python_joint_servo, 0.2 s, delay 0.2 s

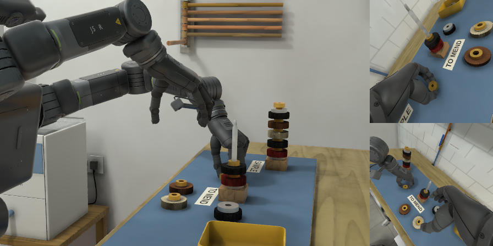R joints 127 26 -87 97 96 -67 58, 494 35 1069, -11 25 -96, 91 41 0, 76, tips 15 1 124, 21 92 126, 4 92 125, -12 92 121, -28 94 107. L joints 123 60 -111 102 98 -50 4, 554 245 897, 0 0 -100, -81 59 0, 21, tips 14 -28 124, 23 -65 125, 6 -64 125, -10 -43 56, -22 -42 51. Torso joints 173. Camera 766 -897 1233, -26 95 -18, 96 27 1
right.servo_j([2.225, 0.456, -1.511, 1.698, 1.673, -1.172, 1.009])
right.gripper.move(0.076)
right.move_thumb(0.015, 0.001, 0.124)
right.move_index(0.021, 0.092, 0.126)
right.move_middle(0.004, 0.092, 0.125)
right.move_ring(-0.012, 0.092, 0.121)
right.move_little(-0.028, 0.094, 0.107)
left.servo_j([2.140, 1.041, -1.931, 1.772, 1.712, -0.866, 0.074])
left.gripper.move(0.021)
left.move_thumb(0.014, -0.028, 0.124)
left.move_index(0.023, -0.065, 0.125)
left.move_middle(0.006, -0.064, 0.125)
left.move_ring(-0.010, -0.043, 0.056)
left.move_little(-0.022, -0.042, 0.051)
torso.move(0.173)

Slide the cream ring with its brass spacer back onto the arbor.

right.servo_j([2.042, 0.528, -1.567, 1.818, 1.590, -1.003, 0.860])
right.move_index(0.021, 0.093, 0.126)
right.move_middle(0.004, 0.093, 0.125)
right.move_little(-0.028, 0.093, 0.107)
left.servo_j([2.140, 1.041, -1.931, 1.773, 1.711, -0.867, 0.075])
left.gripper.move(0.006)
left.move_thumb(0.016, -0.043, 0.120)
left.move_index(0.022, -0.054, 0.122)
left.move_middle(0.006, -0.060, 0.123)
left.move_little(-0.021, -0.041, 0.051)
